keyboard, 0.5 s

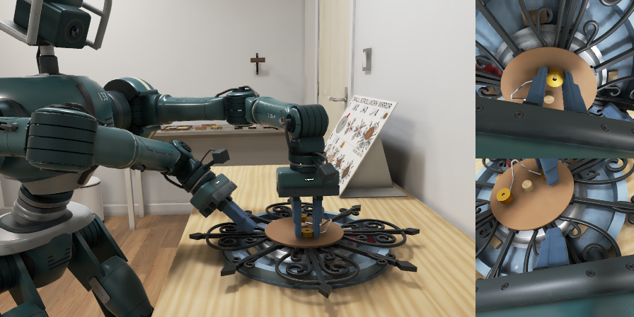R 14 300 766, 72 65 -24, -32 0 -95, 0. L 125 294 722, 0 100 0, -100 0 0, 23. Base. Camera 1148, -1 20 98, 100 3 0

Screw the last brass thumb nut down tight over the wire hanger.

L> w1 e56 x23
